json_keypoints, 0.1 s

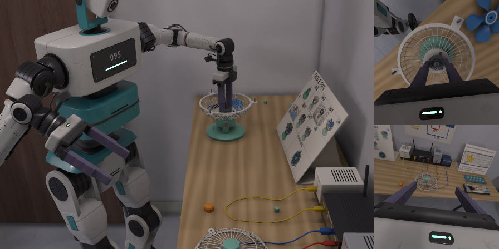R 432 -326 325, 77 31 -55, 42 -90 9, 128. L 270 479 125, 0 0 -100, -5 100 0, 50. Base. Camera 1150 -987 917, -53 72 -45, 82 57 -5
{"right": {"points": [339.2, -363.1, 391.2, 401.0, -259.2, 318.6, 463.3, -392.9, 331.2]}, "left": {"points": [269.7, 479.0, 245.1, 267.8, 514.0, 125.2, 271.4, 444.6, 125.0]}, "base": [0.0, 0.0, 0.000]}

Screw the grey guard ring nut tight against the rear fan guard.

{"right": {"points": [338.8, -362.7, 391.3, 400.6, -258.8, 318.7, 462.8, -392.5, 331.3]}, "left": {"points": [269.6, 480.0, 245.5, 269.0, 522.5, 125.6, 270.1, 437.9, 125.4]}, "base": [-0.1, 0.0, 0.000]}
